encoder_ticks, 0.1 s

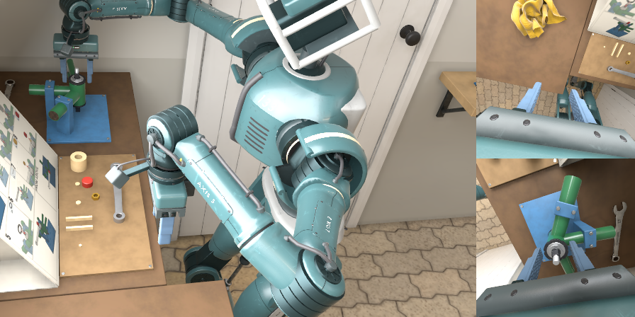R joints 78 64 -73 87 -96 96 -66, 484 -408 134, 0 0 -100, 100 -4 0, 53. L joints 111 66 -81 118 111 -109 57, 355 280 294, 0 0 -100, 1 -100 0, 56. Torso joints 423. Base. Camera 496 950 1040, -27 -72 -64, -96 22 16
2935,2778,1216,3038,960,3141,1301,53,3306,2797,1122,3390,3313,803,2696,56,423,0,0,2048

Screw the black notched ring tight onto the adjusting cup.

2936,2778,1216,3034,963,3142,950,53,3306,2797,1122,3390,3313,803,2696,56,423,0,0,2048
